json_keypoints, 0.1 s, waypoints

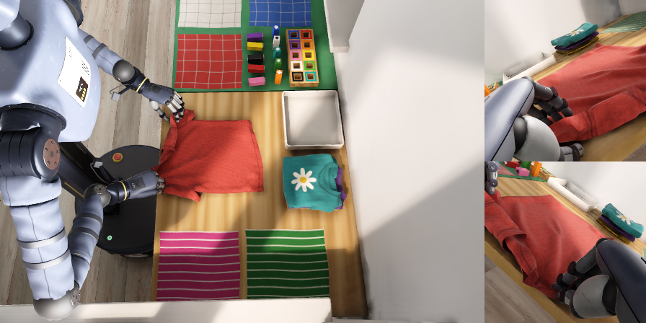R 229 -112 784, 24 26 -94, 90 29 31, 0, tips 13 47 122, 23 51 126, 2 46 125, -13 47 122, -28 49 110. L 269 117 788, 31 -39 -87, -88 24 -42, 35, tips 15 -22 125, 21 -72 126, 4 -72 125, -13 -71 122, -28 -73 109. Base. Camera 487 -534 1985, 2 37 -93, 100 -3 1
{"right": {"points": [200.3, -143.5, 896.3, 219.8, -115.2, 780.9, 237.9, -109.3, 787.2], "thumb": [12.7, 46.7, 122.4], "index": [22.6, 50.8, 125.9], "middle": [2.5, 46.1, 124.9], "ring": [-12.8, 47.1, 121.9], "little": [-27.7, 48.9, 109.6]}, "left": {"points": [231.7, 163.3, 892.0, 244.9, 123.3, 776.4, 293.1, 110.3, 799.4], "thumb": [15.4, -21.7, 124.6], "index": [21.2, -71.6, 125.6], "middle": [3.8, -71.7, 125.4], "ring": [-12.7, -71.3, 121.6], "little": [-27.9, -73.4, 109.3]}, "base": [0.0, 0.0, 0.000]}

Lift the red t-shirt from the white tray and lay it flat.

{"right": {"points": [199.3, -143.6, 897.0, 220.0, -115.2, 781.8, 238.0, -109.4, 788.2], "thumb": [19.6, 72.3, 108.1], "index": [18.2, 30.0, 115.9], "middle": [4.7, 38.2, 120.2], "ring": [-12.8, 47.0, 121.9], "little": [-27.6, 49.3, 109.5]}, "left": {"points": [211.2, 156.6, 891.4, 229.4, 118.9, 775.7, 276.5, 106.3, 800.0], "thumb": [15.2, -21.4, 124.5], "index": [21.2, -71.8, 125.5], "middle": [4.1, -72.3, 125.1], "ring": [-13.1, -71.1, 121.8], "little": [-27.8, -73.7, 109.3]}, "base": [-0.9, 0.0, 0.000]}
